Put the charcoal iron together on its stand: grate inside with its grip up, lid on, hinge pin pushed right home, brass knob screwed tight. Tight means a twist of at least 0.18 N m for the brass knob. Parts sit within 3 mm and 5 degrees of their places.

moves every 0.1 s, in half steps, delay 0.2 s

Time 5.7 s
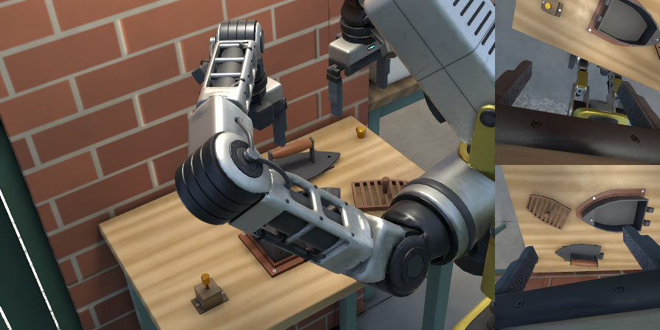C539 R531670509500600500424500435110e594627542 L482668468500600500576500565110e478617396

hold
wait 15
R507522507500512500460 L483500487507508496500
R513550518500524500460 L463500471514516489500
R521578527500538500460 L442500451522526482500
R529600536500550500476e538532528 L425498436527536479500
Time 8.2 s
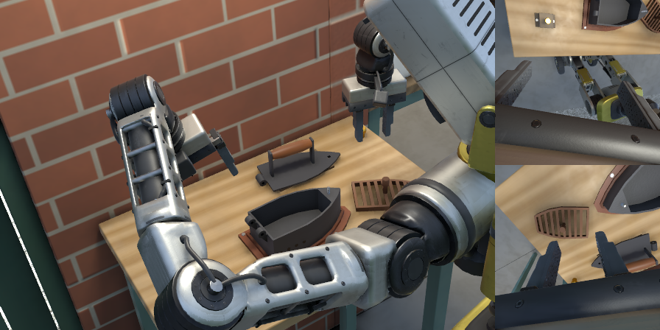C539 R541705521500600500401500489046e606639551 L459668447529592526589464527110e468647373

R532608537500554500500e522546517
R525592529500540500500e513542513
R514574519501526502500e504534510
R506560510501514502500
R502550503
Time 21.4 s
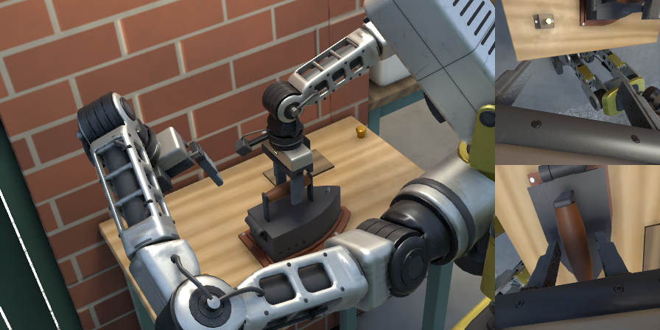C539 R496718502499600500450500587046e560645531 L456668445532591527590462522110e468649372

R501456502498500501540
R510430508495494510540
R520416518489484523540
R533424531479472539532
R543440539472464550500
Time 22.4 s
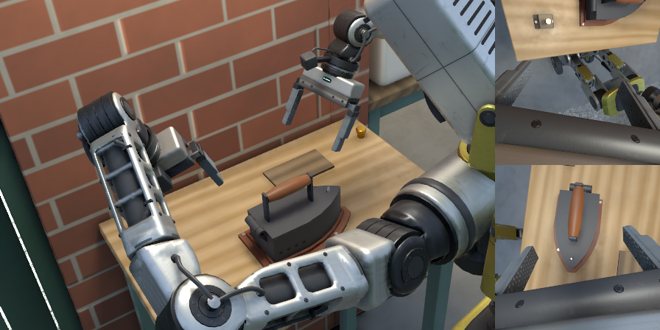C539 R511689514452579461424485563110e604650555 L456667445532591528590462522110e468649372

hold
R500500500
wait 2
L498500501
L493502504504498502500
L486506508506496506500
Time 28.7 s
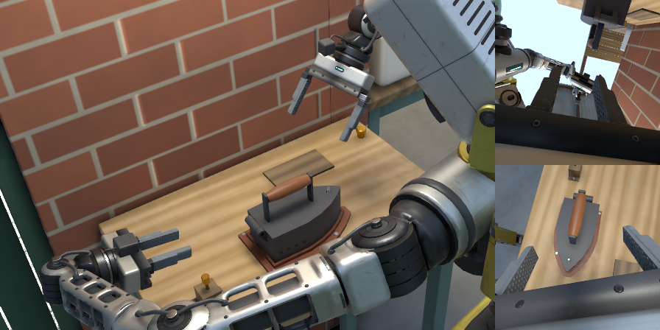C539 R511688515451576458423484561110e608653556 L449715460585517549450500587042e457684393

L518570510
L529544517
L528522515
L519510512
L509504506
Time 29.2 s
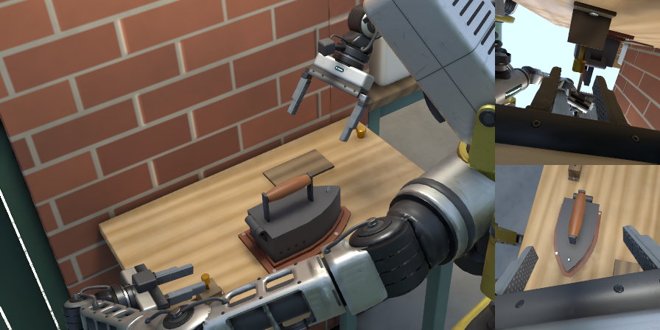C539 R511688515451576458423484561110e608653556 L454732463586518548451500587042e458691397

hold
hold
hold
L501498497500498500500
L501496497500498500460
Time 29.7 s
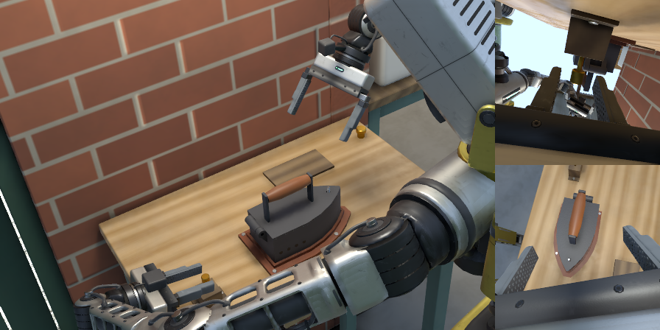C539 R511688515451576458423484561110e608653556 L455733464586518549451500587042e459692397

L499498498499500498460
L500500500500500500478
hold
L500496500500500500500
L500476500
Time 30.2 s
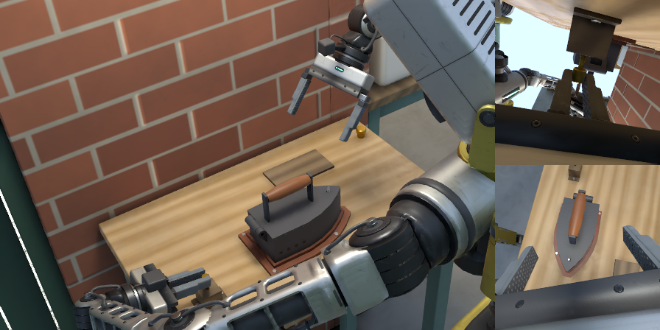C539 R511688515451576458423484561110e608653556 L455732464585518549450500587015e459691395

L503450501503500501500
L510428501509502506500
L522416501519506516500
L545434500537512534500
L564460501554516549500e513462445
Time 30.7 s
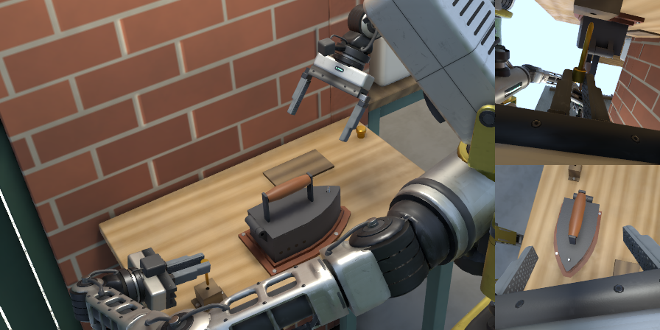C539 R511688515451576458423484561110e608653556 L459716464585521548454486587015e459685388

L574490501562520555500
L574516501563520557500
L570538504563520557500
L566546504560518555500
L543534502539512537500
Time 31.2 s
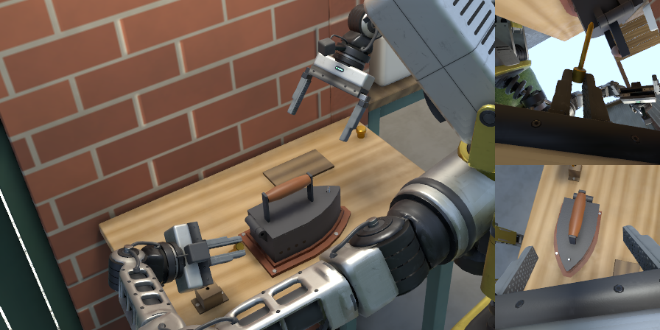C539 R511688515451576458423484561110e608653556 L477717465579535550489428569015e463677375

L521516499518506517500
L509510499508502509500
L508508502507502507500
L508506502509502506500
L507506500508502505500
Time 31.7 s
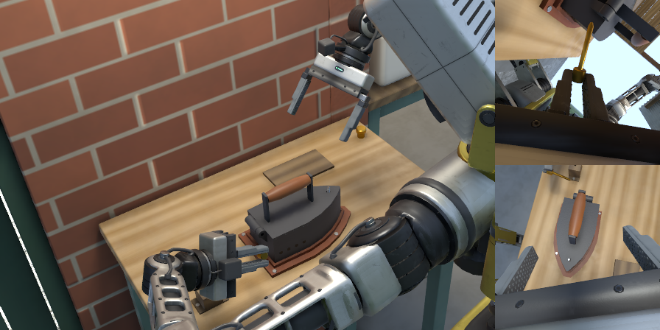C539 R511688515451576458423484561110e608653556 L484722465575540553510415551015e465676372

L510508501506504506500
L513508502507504507500e505512497
L510506501507502507500e510520489
L507506500509502506500e509524492
L510506501509504506500e511528491
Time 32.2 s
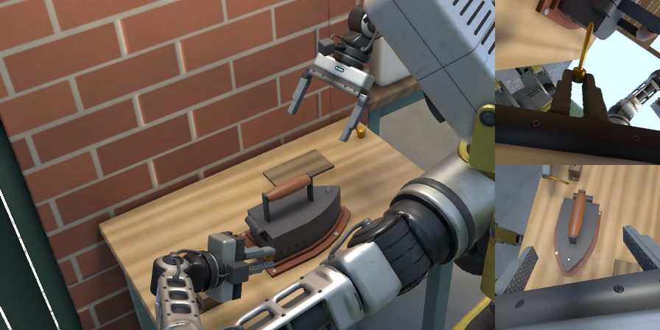C539 R511688515451576458423484561110e608653556 L487724465573541554517412545015e466679370

L510506501507504507500e512532493
L507506500507500507500e516532488
L507506500509500506500e514526489
L507506500509502506500e514526492
L507506503508504509500e513528494
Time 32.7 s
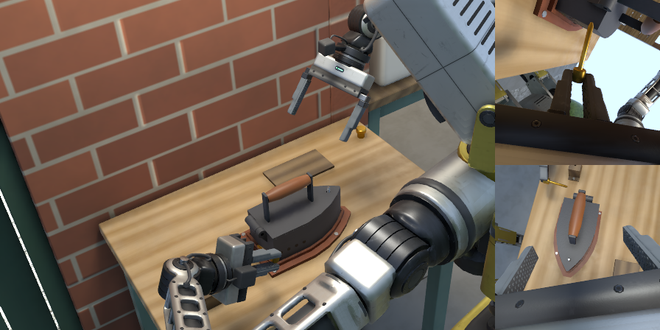C539 R511688515451576458423484561110e608653556 L489726466572542556524410537015e470686368

L512514512517506516500e523558500
L517522524526508524500e543600509
L510518527520504518500e537588515
L498508520e513542518
L495500510501500502500
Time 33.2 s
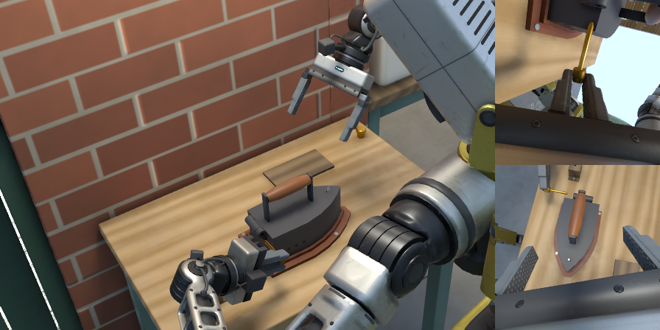C539 R512688515451576458423484561110e608653556 L492730470568543559538410522015e477704369

L498500504
hold
hold
L495498508
L491498512
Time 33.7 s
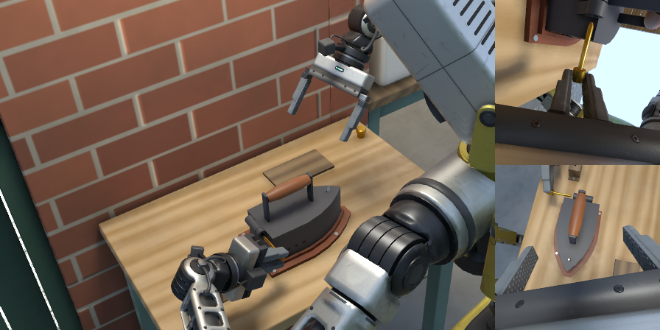C539 R511688515451576458423484561110e608653556 L491730471568543559538410522015e477706370

L488500519
L486500523
L483500529
L482500532
L482500532
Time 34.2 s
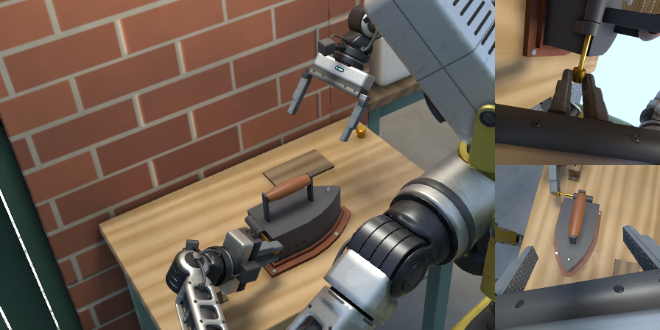C539 R511688515451576458423484561110e608653556 L487730478568543559538410522015e475709377

L485500528
L488500522
L491500515
L495500508
hold
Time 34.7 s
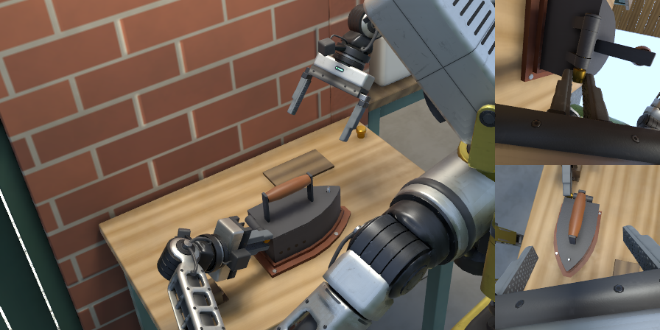C539 R511688515451576458423484561110e608653556 L484730484568543559538410522015e473712384

hold
L500500500500500500500
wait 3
R510514520506486499460 L498500501500500500513
R522532543513472499460 L497498499500500500540
R532550567522456498460 L483488487500500500540
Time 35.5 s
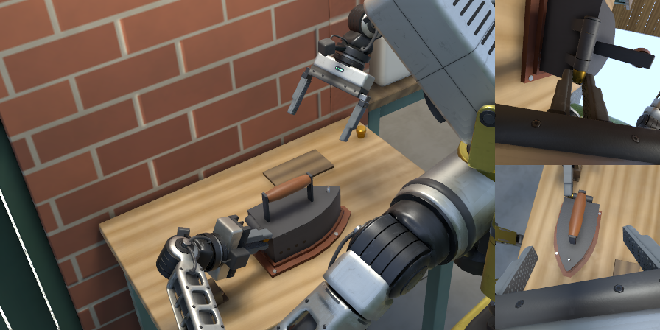C539 R512689517453577458420483558096e608654556 L484730484568543559538410522028e473712385

R541564585529442498485 L464472473500500500540
R547572595532436499500 L453444461500500500540
R548574600532436499500 L448422457500500500515
R549572602534436498500e491512501 L458426462
R547574603534434498500 L470448474
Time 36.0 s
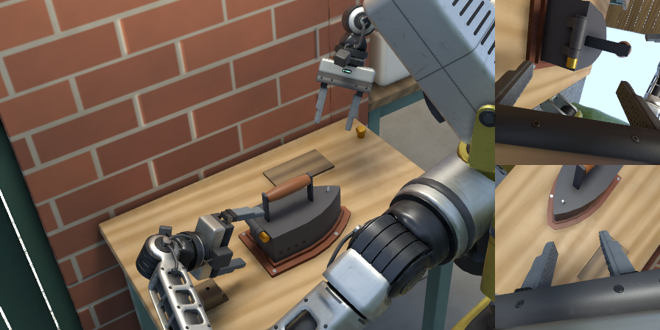C539 R523706540475588460403475505055e609663557 L474718476568543559538410522110e470705380

R545572604534434498500 L485474488
R545572604534436498500 L496492498
R545572606534436498500 L500500500
R543570605534436498500
R538568596532440499500
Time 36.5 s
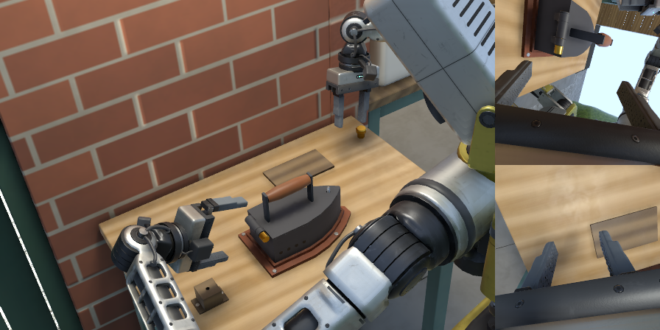C539 R536726569495598480420484441055e607667558 L470711472568543559538410522110e469701379

R533564583528450499500
R522560555519468500500
R509554525510484501500e496516500
R501540509
R497524502503500501500
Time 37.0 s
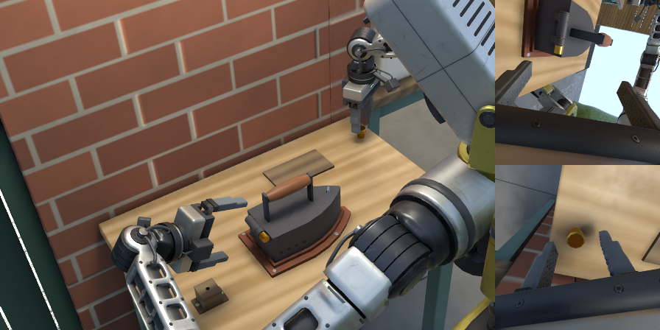C539 R543743586500600499449499414055e607673558 L470711472568543559538410522110e469701379

R500514500
hold
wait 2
R499498498
R498496497500500500460
R498498497500500500460
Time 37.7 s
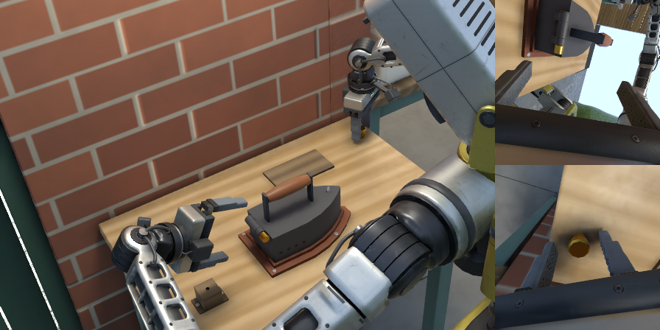C539 R543747587500600500449500414055e607674557 L470711472568543559538410522110e469701379

R499500498500500500460
R500500500500500500475
R500496500
R500478500
R496454493500498500500
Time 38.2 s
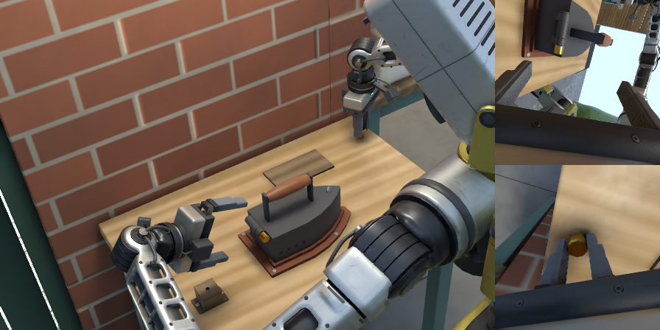C539 R543746586500600500449500414025e607674557 L470711472568543559538410522110e469701379

R486438466500488500500
R476434435500478500500
R468446410499470498500
R462462397499464498500
R460472393500462500500
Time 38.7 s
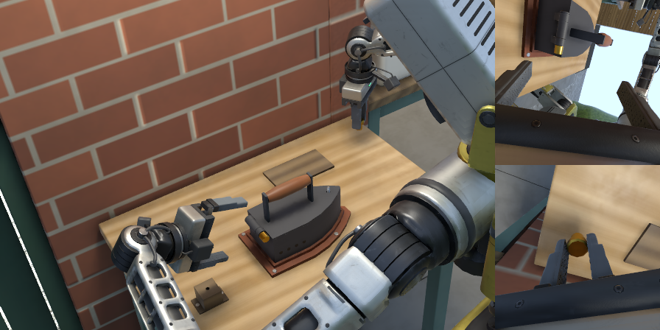C539 R538731573500600500462500407025e608667558 L470711472568543559538410522110e469701379

R460472393498464501500e465480496
R461470390497464499500
R461470390499464498500
R459472391500462500500
R460472393498462501500
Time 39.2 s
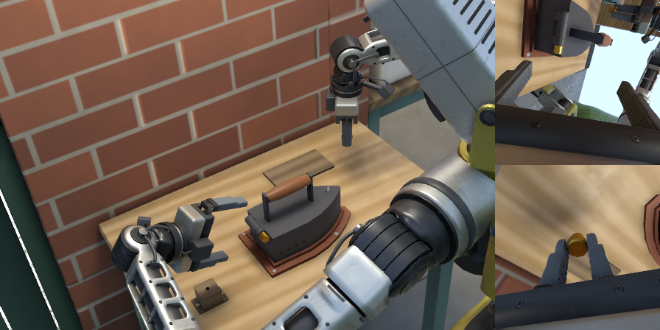C539 R528724546500600500493500400025e598663556 L470711472568543559538410522110e469701379

R461470395498464501500
R463474398498466501500
R472496424500474500500
R483518454500484500500e467500485
R492524479
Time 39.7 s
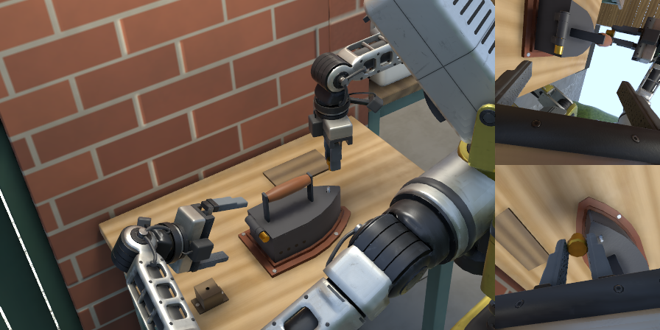C539 R518717518500600500527500404025e581660550 L470711472568543559538410522110e469701379

R499516494
R500508500
hold
hold
R500500500
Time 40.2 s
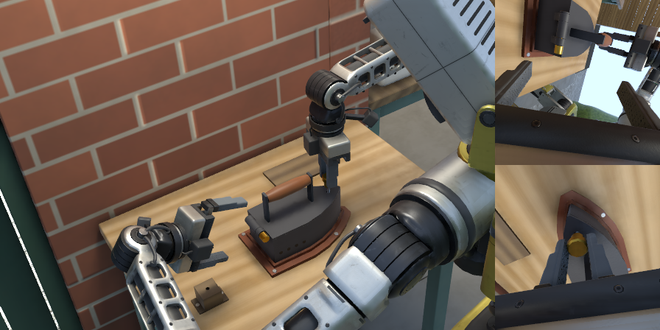C539 R517721514500600500532500405025e579661549 L470711472568543559538410522110e469701379

hold
R500504500
R500508500
R502512499
R502512499
R500510500
R498508501
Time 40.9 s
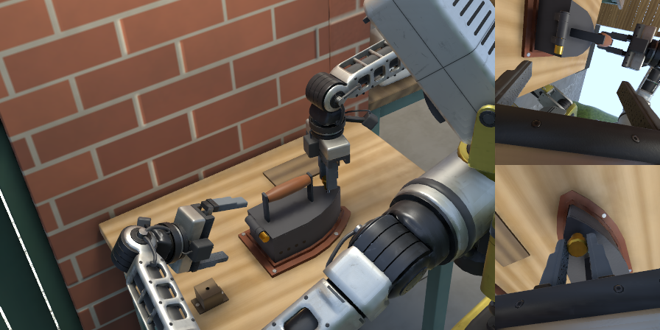C539 R517724514500600500532500405025e579662550 L470711472568543559538410522110e469701379

R500506500
R500504500
hold
hold
R500504500500548500500
R500504500500598500500
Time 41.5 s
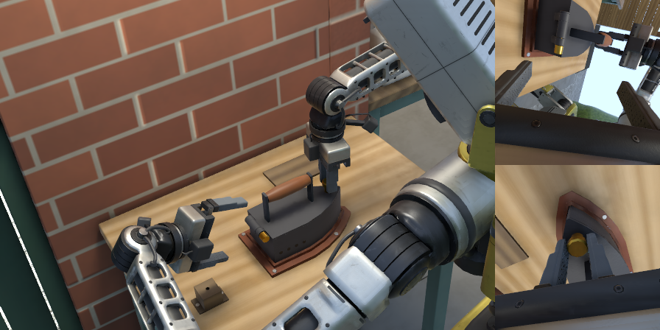C539 R517725514500600500527500404025e579662549 L470711472568543559538410522110e469701379

R500504500500616500500
R500504500500618500500
R500504500500618500500e499490498
R500504500500618500500
R500504500500618500500
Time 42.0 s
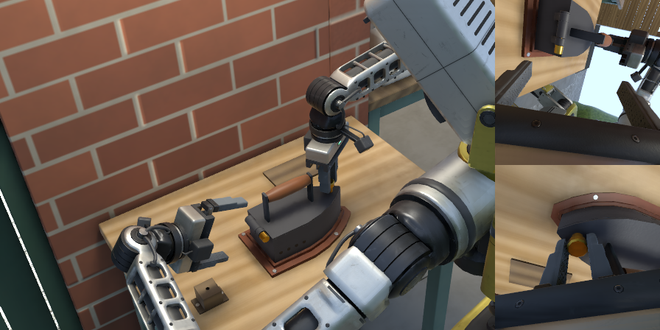C539 R517725513500600500427500431025e579661549 L470711472568543559538410522110e469701379

R500504500500618500500
R500504500500618500500
R500504500500618500500
R500504500500616500500e499490498
R500504500500616500500
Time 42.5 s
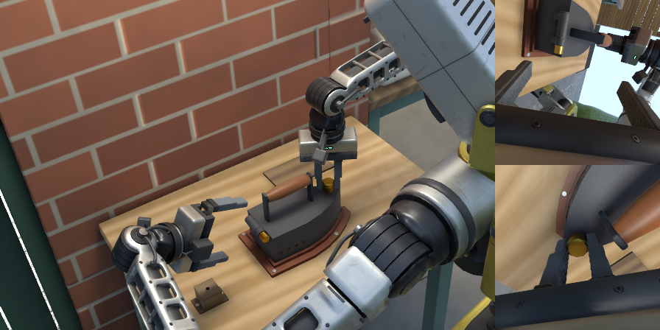C539 R516725513500600500406500534025e578660549 L470711472568543559538410522110e469701379

R500504500500618500500
R500504500500618500500
R500504500500618500500
R502504499500618500500e501486497
R502504499500618500500
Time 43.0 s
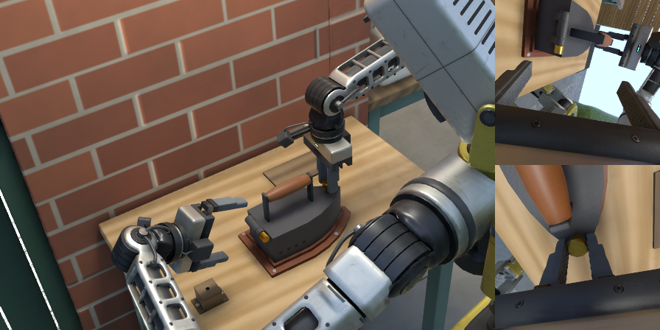C539 R516725514500600500478500597025e578658548 L470711472568543559538410522110e469701379

R500504500500618500500
R502504499500618500500
R502504499500618500500
R502504499500618500500
R500504500500618500500e497484495
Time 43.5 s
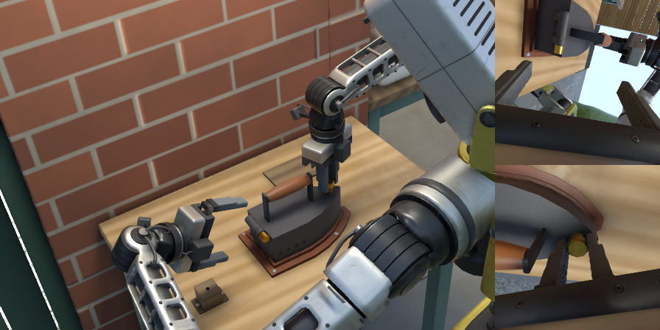C539 R516725514500600500578500563025e578654548 L470711472568543559538410522110e469701379

R500504500500618500500
R500504500500618500500
R500504500500618500500
R500504500500610500500
R500504500500568500500
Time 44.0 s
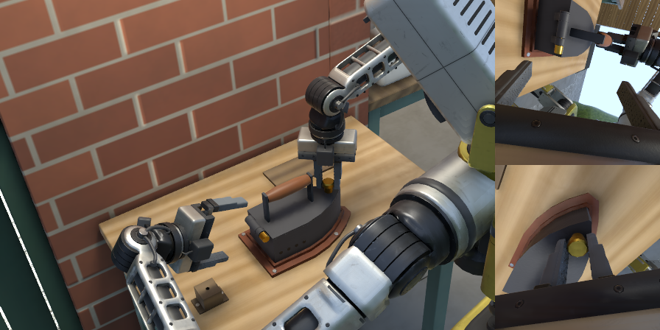C539 R517725514500600500591500458025e578651546 L470711472568543559538410522110e469701379

hold
R500504500500504500500
hold
hold
R500500500
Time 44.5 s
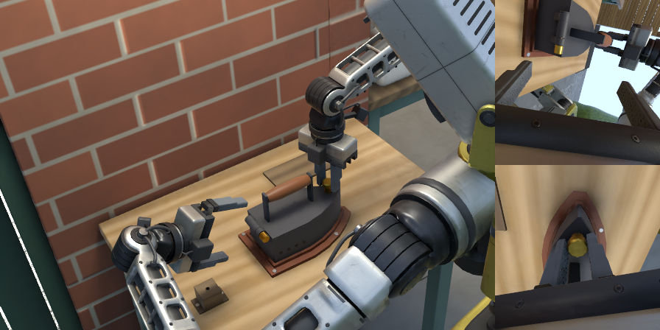C539 R517725514500600500574500433025e578650546 L470711472568543559538410522110e469701379

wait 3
R500502500500450500510
R500504500500400500500
R500504500500384500500
R500502500500382500500
R500500500500382500500
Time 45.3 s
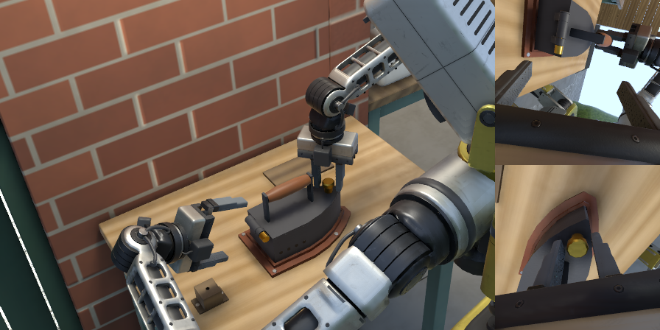C539 R517725514500600500600500497035e578652547 L470711472568543559538410522110e469701379

R500500500500382500500
R499500498500382500500
R500500500500382500500e501506502
R500500500500382500500
R500500500500384500500
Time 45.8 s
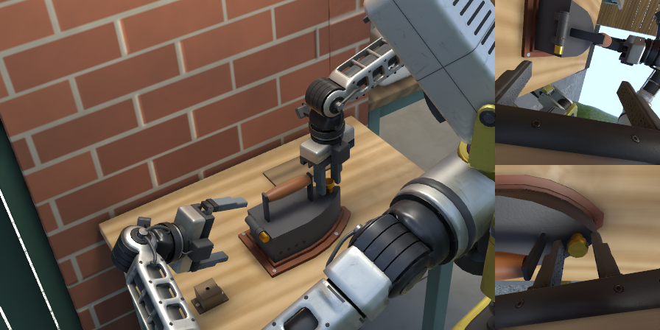C539 R517725514500600500555500583035e578656548 L470711472568543559538410522110e469701379

R500500500500384500500
R500500500500382500500
R500500500500382500500
R500500500500382500500e501506502
R500500500500382500500
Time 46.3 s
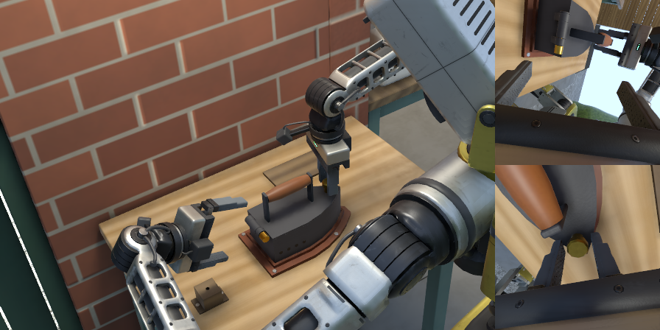C539 R517725513500600500440500580035e578659549 L470711472568543559538410522110e469701379

R500500500500382500500
R500500500500382500500
R500500500500382500500
R500500500500382500500e500502500
R500500500500384500500
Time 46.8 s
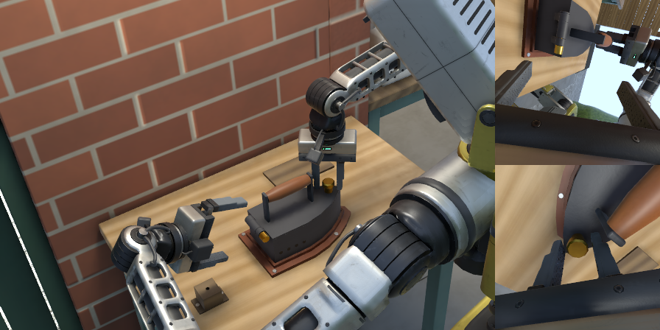C539 R517725513500600500402500480035e579661549 L470711472568543559538410522110e469701379

R500498500500384500500
R500500500500382500500
R500500500500382500500
R500500500502398499465
R500500500502482499500
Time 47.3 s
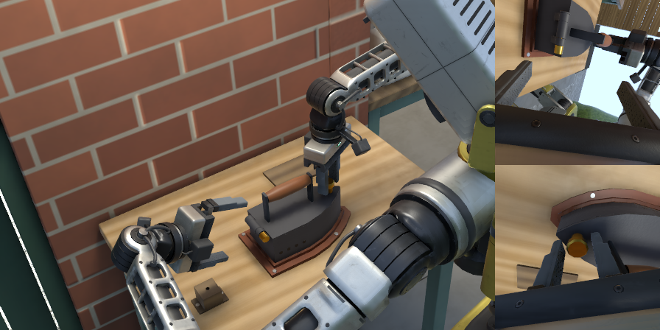C539 R517725513500600500473500404035e579663550 L470711472568543559538410522110e469701379

R500500500500570500500e499490498
R500500500500610500500
R500500500500618500500
R500500500498618501500
R500500500500618500500
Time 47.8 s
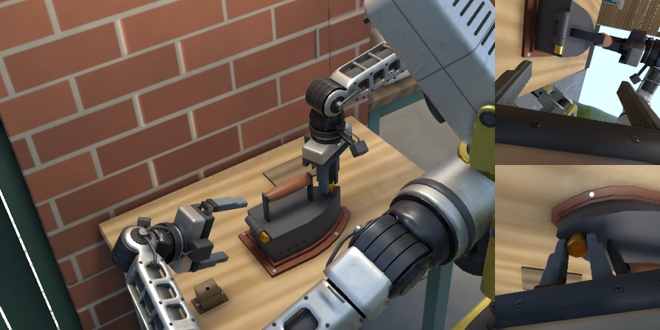C539 R517725513500600500416500445025e579662549 L470711472568543559538410522110e469701379

R500500500500618500500
R500500500498618501500e502486499
R500500500500618500500
R500500500500618500500
R500500500500618500500
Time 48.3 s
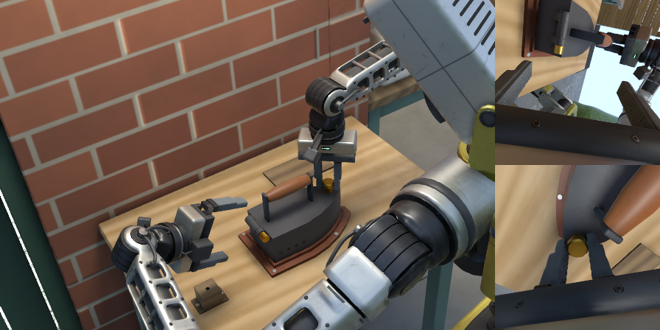C539 R516725513500600500414500551025e578659549 L470711472568543559538410522110e469701379

R500500500500618500500
R500500500500618500500
R500500500500618500500
R502500499500618500500
R502500499500618500500e501482497
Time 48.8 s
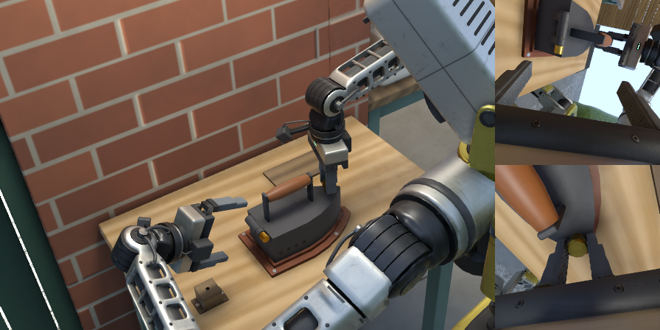C539 R516725514500600500509500600025e578658548 L470711472568543559538410522110e469701379

R502500499500618500500
R502500499500618500500
R502500499500618500500
R502500499500616500500
R502500499500616500500
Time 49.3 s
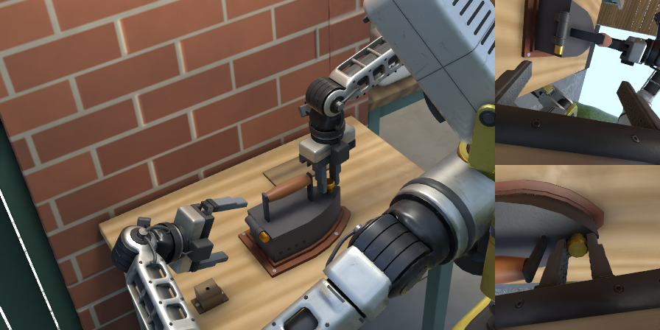C539 R516725514500600500594500535025e578654548 L470711472568543559538410522110e469701379

R500500500500618500500
R500500500500618500500e499480494
R500500500500610500500
R500500500500568500500
R500500500500524500500
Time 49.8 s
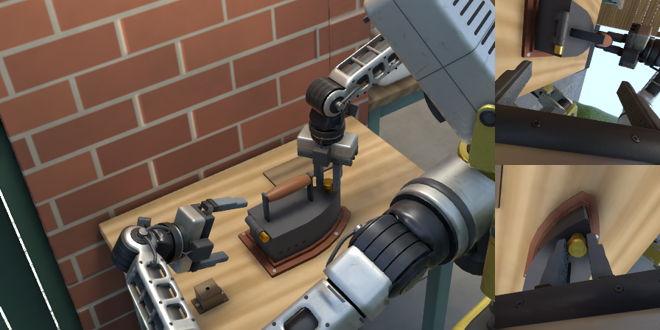C539 R517725514500600500581500441025e578650546 L470711472568543559538410522110e469701379

hold
hold
R500500500500450500510
R500500500500400500500
R500500500500384500500
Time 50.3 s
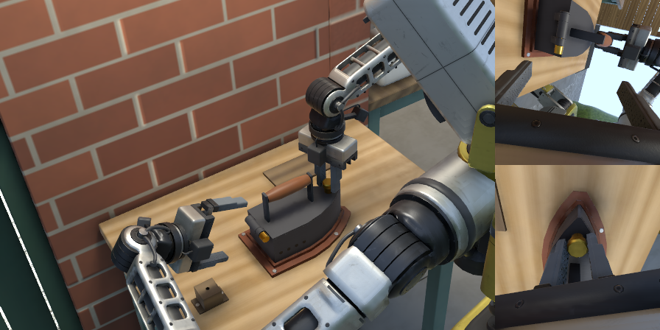C539 R517725514500600500583500445035e578651546 L470711472568543559538410522110e469701379

R500500500500382500500
R500500500500382500500
R500500500500382500500
R500500500500382500500
R500500500500382500500e501506502
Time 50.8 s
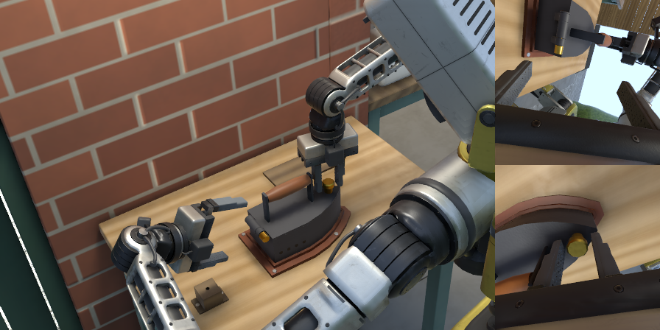C539 R517725513500600500586500551035e578655548 L470711472568543559538410522110e469701379

R500500500500382500500
R500500500500382500500
R500502500500384500500
R500500500500384500500
R500500500500382500500
